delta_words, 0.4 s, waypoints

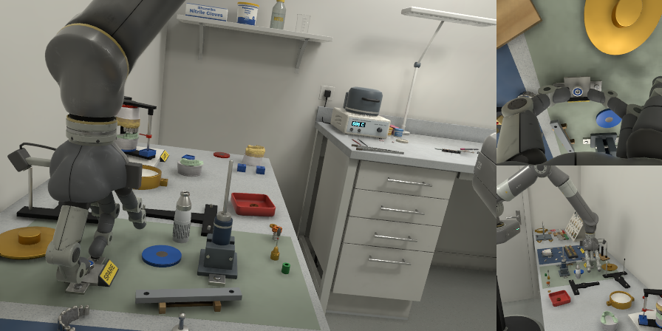R -181 303 501, 0 100 1, 6 -1 100, 27, tips 0 -27 158, 30 125 157, 0 24 160, -30 124 157. Camera 1181, 4 26 96, 99 -13 0

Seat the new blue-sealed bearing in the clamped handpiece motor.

R right 0 tipaway 0 close 7t500503500i500500500m500495500r500499500
